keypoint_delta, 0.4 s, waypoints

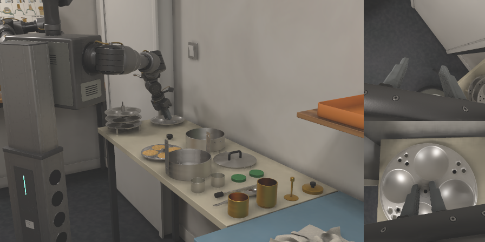R -86 623 2249, 34 89 31, 68 0 -73, 19. L -622 377 2328, 15 91 39, 94 0 -35, 60. Base. Camera 1455, 0 28 96, 100 1 0

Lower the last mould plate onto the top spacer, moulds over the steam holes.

R486375482495500496473500530 L500500500501500501501500501
